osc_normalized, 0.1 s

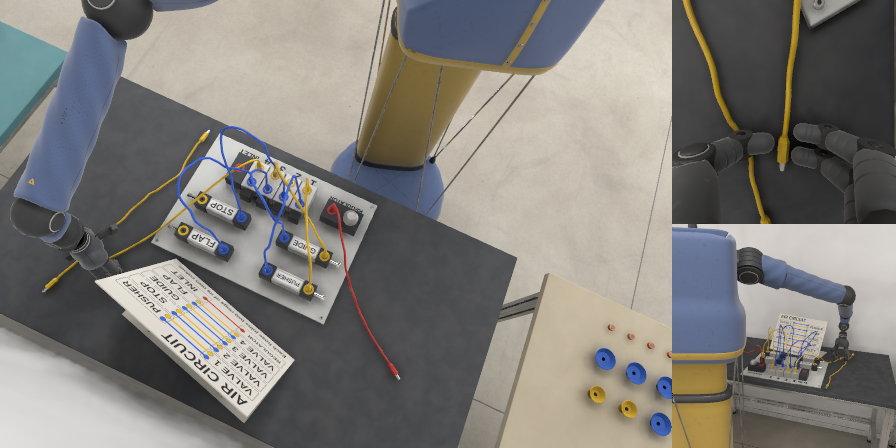R 613 -885 2, 0 0 -100, 78 62 0, 20, tips 0 -23 158, 15 20 160, -15 20 160. Base. Camera 883 -378 1251, -33 7 -94, -7 99 10

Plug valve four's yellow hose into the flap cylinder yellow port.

[0.000, 0.000, 0.000, 0.000, 0.000, 0.000, 0.83, 0.000, 0.000, 0.000, 0.000, -0.010, -0.001, 0.000, -0.012, -0.001, 0.000, 0.000, 0.000]
